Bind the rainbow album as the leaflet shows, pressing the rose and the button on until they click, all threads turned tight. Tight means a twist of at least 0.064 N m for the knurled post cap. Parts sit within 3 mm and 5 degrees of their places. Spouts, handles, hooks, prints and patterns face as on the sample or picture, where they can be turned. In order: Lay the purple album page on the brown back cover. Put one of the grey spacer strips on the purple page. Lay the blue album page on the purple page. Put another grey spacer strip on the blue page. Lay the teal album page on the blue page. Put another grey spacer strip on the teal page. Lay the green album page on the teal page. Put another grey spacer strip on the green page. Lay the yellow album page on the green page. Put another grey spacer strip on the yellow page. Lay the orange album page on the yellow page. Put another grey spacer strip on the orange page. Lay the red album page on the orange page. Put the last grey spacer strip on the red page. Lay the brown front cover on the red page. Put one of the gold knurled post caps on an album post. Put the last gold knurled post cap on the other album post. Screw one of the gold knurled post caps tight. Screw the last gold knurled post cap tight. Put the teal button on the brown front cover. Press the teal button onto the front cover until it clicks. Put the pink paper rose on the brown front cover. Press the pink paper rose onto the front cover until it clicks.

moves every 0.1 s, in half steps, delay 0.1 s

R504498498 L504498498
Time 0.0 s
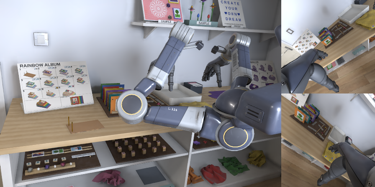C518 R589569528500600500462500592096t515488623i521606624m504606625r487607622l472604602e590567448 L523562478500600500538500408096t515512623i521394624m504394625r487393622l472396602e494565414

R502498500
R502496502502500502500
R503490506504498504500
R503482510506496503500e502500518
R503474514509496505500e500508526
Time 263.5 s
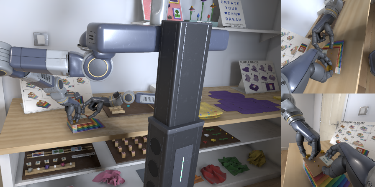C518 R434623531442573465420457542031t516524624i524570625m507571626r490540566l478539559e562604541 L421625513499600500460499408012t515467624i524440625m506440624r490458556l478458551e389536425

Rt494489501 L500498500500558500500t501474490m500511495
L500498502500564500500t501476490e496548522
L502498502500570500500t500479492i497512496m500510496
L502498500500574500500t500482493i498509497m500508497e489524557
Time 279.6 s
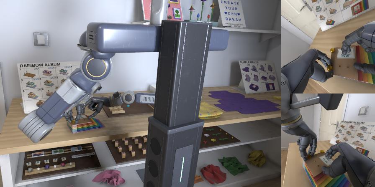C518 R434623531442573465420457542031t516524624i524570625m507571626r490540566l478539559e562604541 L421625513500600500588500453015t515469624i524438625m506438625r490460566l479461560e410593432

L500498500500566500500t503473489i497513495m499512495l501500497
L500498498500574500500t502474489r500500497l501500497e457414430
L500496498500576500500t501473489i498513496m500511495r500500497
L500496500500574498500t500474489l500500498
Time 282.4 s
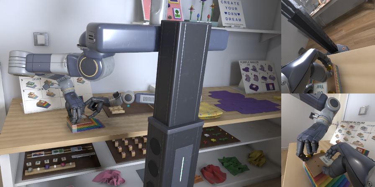C518 R434623531442573465420457542031t516524624i524570625m507571626r490540566l478539559e562604540 L421625513501600500444500583012t515467624i524441624m506440625r490457556l478458551e390546473

L502498498500602502500t500480493i498509497
L502498498498580502500t500479492i498510497m499509496e518480541
L502496498498556502500
Rt492489500 L502498498500530500500t499483494i498509497m499508497
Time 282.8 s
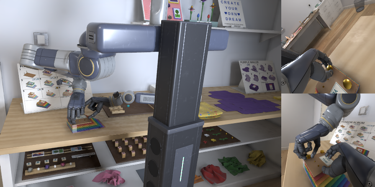C518 R434623531442573465420457542031t516524625i524570625m507571626r490540566l478539559e562604540 L421625513500600500504500600011t516467624i524440625m506440624r490457556l478458551e394543481

Li498508497
Lt499485495m500507497
Lt499486495
Lt498487495i499507497m501506497
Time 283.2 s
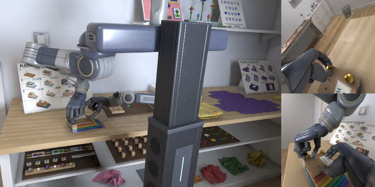C518 R434623531442573465420457542031t516524624i524570625m507571626r490540566l478539559e562604540 L421625513500600499517501599012t516467624i524440625m505440625r490457556l478458551e394542482

Lt498487496i499507498e497512494
Lt498486495m500506497e495530486
Lt499488496i499506498m500506497e495534484
Lt500496499i499502499m500502499
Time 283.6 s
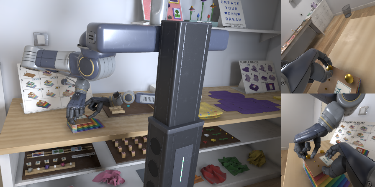C518 R434623531442573465420457542031t516524624i524570625m507571626r490540566l478539559e562604540 L421625513500600500517500599012t515467624i524441625m506439625r490457556l478458551e394547480

L502498498500496502500t500501500i500499500m500499500e500494502
L502498498500490502500t500502500i500498500m500498500e500490502
L500496500500482500500t500503500i500496500m500497500
L500494500500462500500t500504500i500496500m500496500
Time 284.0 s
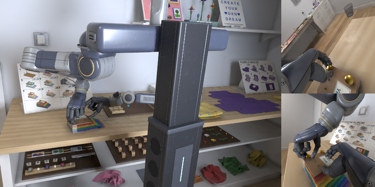C518 R434623531442573465420457542031t516524624i524570625m507571626r490540566l478539559e562604540 L421625513499600500511500599017t515469624i524439625m506437625r490457556l478458551e394546480

L500492498500440500500t500506500i500493500m500494500r500502504l501502504
L500490498502416500500t500504500l500501503e484514459
L500488498502396500500r500502507l501502506e478510438
L500488498500388500500i499499500r500500504l500501503e479518424
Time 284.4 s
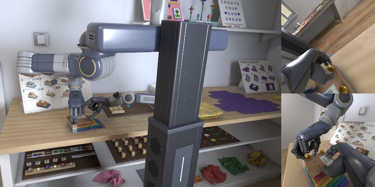C518 R434623531442573465420457542031t516524624i524570625m507571626r490540566l478539559e562604540 L421623513499600500449500586029t515475624i524431625m506431625r490459560l478460554e390549470

L500492498500388500500r500500504l500500503e482520411
L500496498502388500500l500500502e489530399
L502498500502390500500r500500502
L502500498500396500500r500500502e504522393
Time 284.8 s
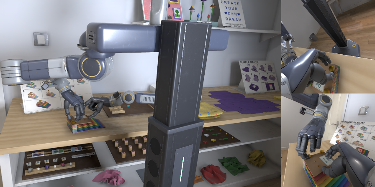C518 R434623531442573465420457542031t515524624i524570625m507571626r490540566l478539559e562604540 L421622513499600500402499517029t515475624i523431625m506431625r490459564l478460558e387555448

L500500498500402500500l501500501
Rt493489501 L502500498500410500500r500501501e514504408
L502498500500416500500
L502498500500422500500e516490432
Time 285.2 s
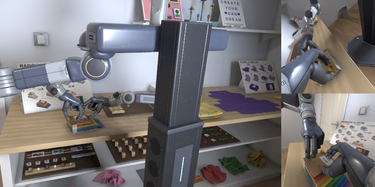C518 R434623531442573465420457542031t515524624i524570625m507571626r490540566l478539559e562604541 L421622513499600499414499449029t515475624i523431625m506431625r490460566l479460559e390556428

Rt493489500 L502500500502430500500
L502500500502438500500e510476459
L502498500500444500500
L502498500500450500500
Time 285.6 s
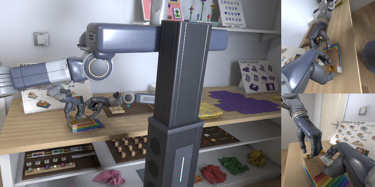C518 R434623531442573465420457542031t515524624i524570625m507571626r490540566l478539559e562604541 L421622513500600500448499414029t515475624i523431625m506431625r490460566l479460559e392551419

L502500500500456500500
L502500498500462500500
L502500500500466500500
Rt494490501 L502500500500466500500
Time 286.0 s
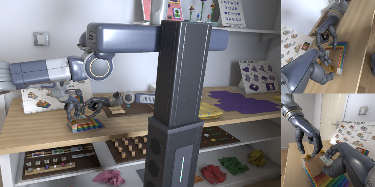C518 R434623531442573465420457542031t515524624i524570625m507571626r490540566l478539559e562604541 L421622513500600500476500403029t515475624i523431625m506431625r490460566l479460559e393550416

L502500500500464500500
L502500500500458500500
L502500500500452500500
L500500500500444502500
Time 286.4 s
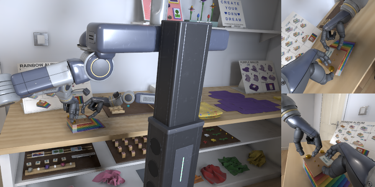C518 R434623531442573465420457542031t516524624i524570625m507571626r490540566l478539559e562604541 L421622513500600500508500400029t515475624i523431625m506431625r490460566l479460559e398562413

L500500500500438502500e530584515
L500504502500430500500
L500508502500424500500
L500510500498416502500
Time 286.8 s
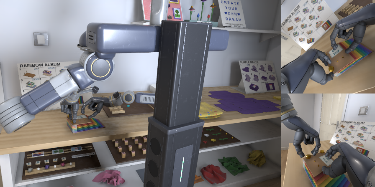C518 R434623531442573465420457542031t516524624i524570625m507571626r490540566l478539559e562604541 L421623513500600500557500418029t515475624i523431625m506431625r490460566l479460559e406583419

L502510500498414502500
L502510500500426502500
L502508500498444500500e534546561
L502504498498470500500
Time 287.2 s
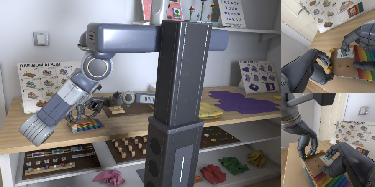C518 R434623531442573465420457542031t516524624i524570625m507571626r490540566l478539559e562604541 L421625513500600500592500461029t515475624i523431625m506431625r490460566l479460559e415598434

hold
hold
Lt500497500i500503500m500503500
L502500500500504500500i500504500m500504500
L502500500500508500500t500497500m500504500
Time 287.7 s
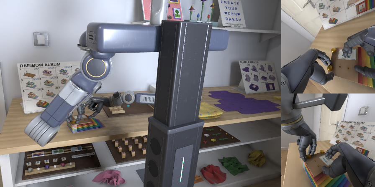C518 R434623531442573465420457542031t516524624i524570625m507571626r490540566l478539559e562604541 L421625513500600500593500464026t515474624i523433625m506432625r490460566l479460559e415599435

L502500500500510500500t500497500i500504500m500504500
L502500498500516500500i500504500m500504500
Rt493490501 L500500498500526500500t500497500i500504500m500504500
L500500500500546500500t500497500
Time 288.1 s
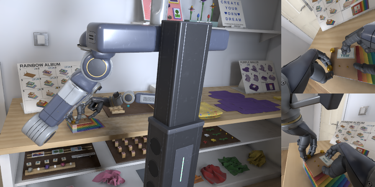C518 R434623531442573465420457542031t516524624i524570625m507571626r490540566l478539559e562604541 L421625513500600500590500456019t515471624i523437625m506437625r490460566l479460559e414597433

L500500500500564500500
Rt493489501 L500500498500574500500t501491498i500504499m500504499r500500499
L500500498500576498500t501480493i499509497m499509496r500500497l500500498
L502498498500570498500t503472488i498514494m499513493e458404456
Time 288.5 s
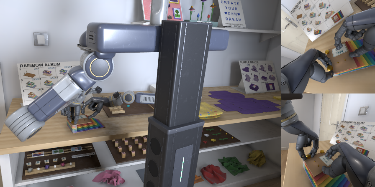C518 R434623531442573465420457542031t516524624i524570625m507571626r490540566l478539559e562604541 L421625513499600500562500422015t516469624i524439625m506439625r490460566l479460559e407585420

L502498500500564500500r500500497l501500497
L502498500500560500500t502474489i497516494m500514494r500500497
L502498500502554498500t501474489i497514495l501499498
L502498500502546498500m500513494r500500497l500499498
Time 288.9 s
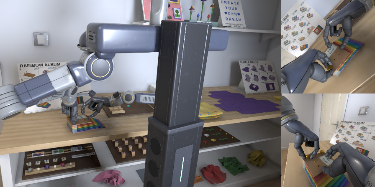C518 R434623531442573465420457542031t516524625i524570625m507571626r490540566l478539559e562604541 L421625513499600499511499401011t517466623i524440624m506441624r490460561l479460556e396560414

Rt493489500 L502498500500542500500t500477491i498512496m499511495l500500498
L502498500500540500500t499482493i498510497m499509496r500499497l500500498
L504498500500538500500t498490497i499506499m500505498r500499497l500499498
L502498500498538500500t497494498i499504499m501503499l500499498
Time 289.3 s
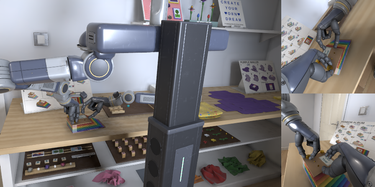C518 R434623531442573465420457542031t516524624i524570625m507571626r490540566l478539559e562604541 L421625513500600500483500401011t517466623i524440625m505441625r490460559l479460553e392546419

L500498500498540500500r500499498l500499498
L500500500500546500500t497494498i499504499m500503499
L502500500500552500500t498492497i499505498m500504498r500498499
L502498498500558498500t499486496i498507498m500506497
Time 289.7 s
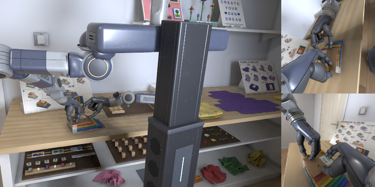C518 R434623531442573465420457542031t516524624i524570625m507571626r490540566l478539559e562604540 L421625513499600500449499414013t516468624i524439625m506440625r490458556l478458551e389543424

L502498500500564498500t499484495i498509497m500507497
Rt492489500 L502498500500570500500t500480493i498511496m499510495e490528547
L502498500500576500500
L502498500500584500500t500482494i498509497m500509496e487510578
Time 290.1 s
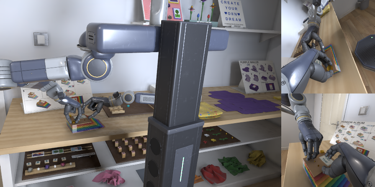C518 R434623531442573465420457542031t516524624i524570625m507571626r490540566l478539559e562605540 L421625513500600500414500450012t515467624i524440625m506441625r490457556l478458551e388551432

Rt492489501 L502498500500590500500t500483494m500508496
L502498500500596502500t500484494i498508497e495502597
L502498500500600502500t500485495i499508498m500507497e500490604
L502498500498604502500t500486495m500506497
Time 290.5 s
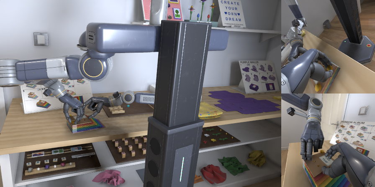C518 R434623531442573465420457542032t516524624i524570625m507571626r490540566l478539559e562604540 L421625513500600500402500518012t515467624i524440625m506441625r490457556l478458551e387551453

L502498500498608502500i499507498e513484601
Re499496506 L502498500500610500500t498487496m500505498
L502498498500608500500t497488496i498506497m500504498
L500498498500604502500t496491497i498506498m501502499e522478566
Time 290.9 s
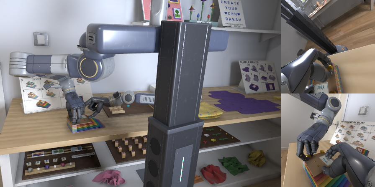C518 R434623531442573465420457542031t516524624i524570625m507571626r490540566l478539559e562604541 L421625513500600500438500578012t517468624i524440625m506442624r490457556l478458551e389548469

L500498498500596502500
L498498498498576502500t496485495i499511497m500503499
L498500498500554500500t500484495i499512496m500504499e510484523
L496500498500530500500t501484495i499514496
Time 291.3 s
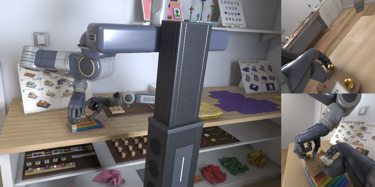C518 R434623531442573465420457542031t516524624i524570625m507571626r490540566l478539559e562604541 L422625513500600499509501600010t513466623i524438626m506444624r490457556l478458551e394544481

Lt503488497i498511497m500504499
Lt504493498i498509497m500501499
Rt497495500 Lt505500500i499504499m500498501
Rt498496500 Lt505501501i500502499m500497501
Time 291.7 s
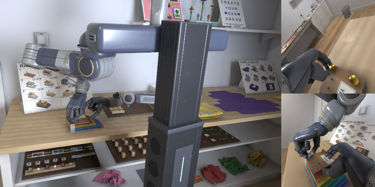C518 R434624531442574465420457542035t512520625i524570625m507571626r490540566l478539559e562604541 L421625513500600499518501598001t511461622i523442625m506447623r490457556l478458551e394543482

Rt499496500 L500498498502488500500t504504501i500499500m500494502r500501502l500501501
Rt499496501 L500500500502480500500t503509502i500494500m500489502r500502507l501502506
Rt499496501 L500500500500482500500t503513501i500490500m500487501r500502506l501502505
Rt499496501 L500498498500486500500t503512501i500490500
